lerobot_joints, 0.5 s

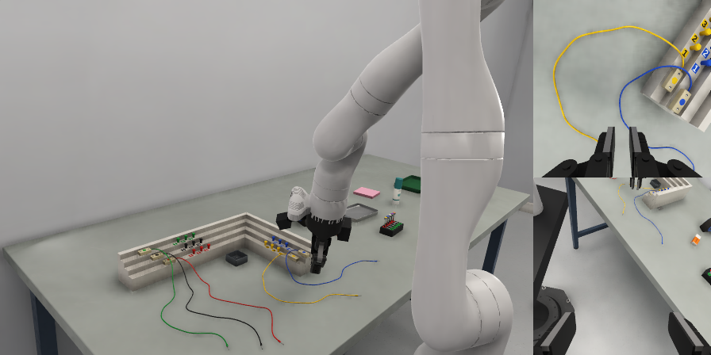R joints 20 -1 3 129 -58 41 123, 348 -58 203, 19 65 -74, 96 3 27, 85. L joints -14 13 8 129 -24 25 -33, 421 420 73, 29 -3 -96, 92 -25 29, 14. Camera -366 661 511, 94 -14 -30, -13 -99 7
{"right_j1.pos": 20.2, "right_j2.pos": -0.8, "right_j3.pos": 2.9, "right_j4.pos": 129.2, "right_j5.pos": -58.3, "right_j6.pos": 41.3, "right_j7.pos": 122.6, "right_grip.pos": 100, "left_j1.pos": -14.0, "left_j2.pos": 12.8, "left_j3.pos": 7.9, "left_j4.pos": 129.1, "left_j5.pos": -23.8, "left_j6.pos": 24.7, "left_j7.pos": -33.2, "left_grip.pos": 17}

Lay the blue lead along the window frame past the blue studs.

{"right_j1.pos": 20.2, "right_j2.pos": -0.8, "right_j3.pos": 2.9, "right_j4.pos": 129.2, "right_j5.pos": -58.4, "right_j6.pos": 41.4, "right_j7.pos": 122.7, "right_grip.pos": 100, "left_j1.pos": 0.6, "left_j2.pos": 25.3, "left_j3.pos": 19.1, "left_j4.pos": 115.5, "left_j5.pos": -14.0, "left_j6.pos": 39.4, "left_j7.pos": -52.7, "left_grip.pos": 17}
